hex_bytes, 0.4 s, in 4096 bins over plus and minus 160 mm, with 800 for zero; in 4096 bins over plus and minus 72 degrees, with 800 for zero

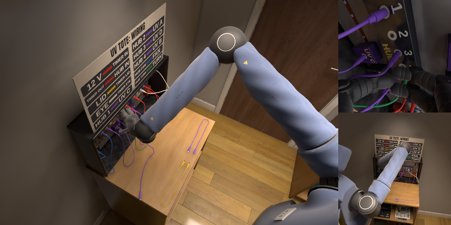R -176 948 679, -52 51 69, -18 -85 50, 0, tips 0 -12 160, 15 5 159, -15 4 161. Base. Camera 1132, 5 79 61, 100 -7 0

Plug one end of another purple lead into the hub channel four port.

84783B8487CF84083EFFF8008177F48007F27F38007E87FE800800800
